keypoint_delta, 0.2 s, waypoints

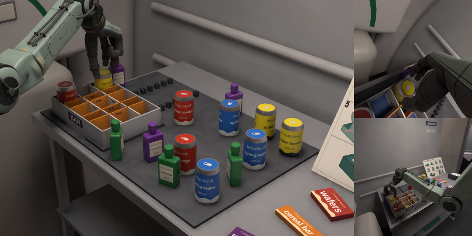R -215 576 1336, -1 100 1, 32 -1 95, 60, tips 19 16 149, 31 96 150, 8 96 150, -13 49 79. Camera 1556, 0 49 87, 100 1 0

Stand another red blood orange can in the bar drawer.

R519470489498499495501500503t500499500i500501500m500500500r500500500
